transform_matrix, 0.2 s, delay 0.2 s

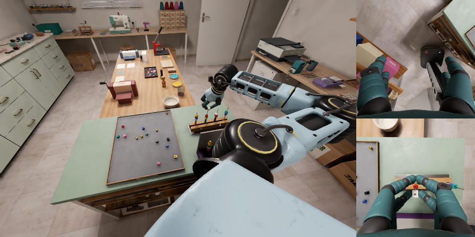R 276 -593 180, 28 -24 -93, -66 -75 0, 0, tips 19 -6 130, 19 7 130, -19 12 131, -19 -14 131. L 402 318 359, 0 0 -100, 0 -100 0, 112, tips 19 66 131, 19 -66 131, -19 -66 131, -19 66 131. Base. Head -54 46. Camera 98 -66 620, 40 -57 -72, -81 -58 0
right matrix: 0.697 -0.659 0.283 0.276 -0.613 -0.752 -0.242 -0.593 0.372 -0.004 -0.928 0.180; gripper: 0.000; thumb: 0.019 -0.006 0.130; index: 0.019 0.007 0.130; middle: -0.019 0.012 0.131; ring: -0.019 -0.014 0.131
left matrix: 1.000 0.000 -0.002 0.402 0.000 -1.000 0.001 0.318 -0.002 -0.001 -1.000 0.359; gripper: 0.112; thumb: 0.019 0.066 0.131; index: 0.019 -0.066 0.131; middle: -0.019 -0.066 0.131; ring: -0.019 0.066 0.131
base: 0.000 0.000 0.000
head: -0.950 0.801

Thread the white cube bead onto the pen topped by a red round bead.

right matrix: 0.696 -0.659 0.284 0.278 -0.612 -0.752 -0.244 -0.596 0.374 -0.004 -0.927 0.170; thumb: 0.019 -0.004 0.129; index: 0.019 0.004 0.129; middle: -0.019 0.007 0.129; ring: -0.019 -0.009 0.129
left matrix: 1.000 0.000 -0.002 0.402 0.000 -1.000 0.000 0.318 -0.002 0.000 -1.000 0.359
